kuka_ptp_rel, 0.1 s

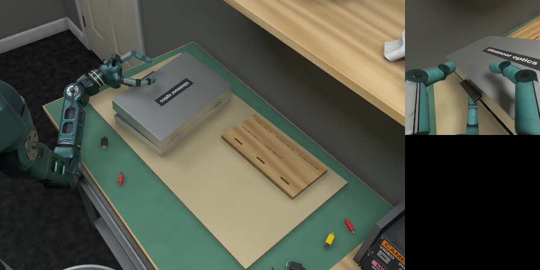R joints -34 21 90 -94 -43 -143, 637 118 996, 77 -60 -23, -53 -40 -75, 69, tips 0 -42 153, 36 21 153, -38 22 153. Torso joints 607. Base. Camera -150 -642 1900, 55 37 -75, 58 -82 1

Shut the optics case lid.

PTP_REL {A1 -0.17, A2 0.05, A3 -2.03, A4 -2.53, A5 0.05, A6 1.64}
GRIP(66.5)
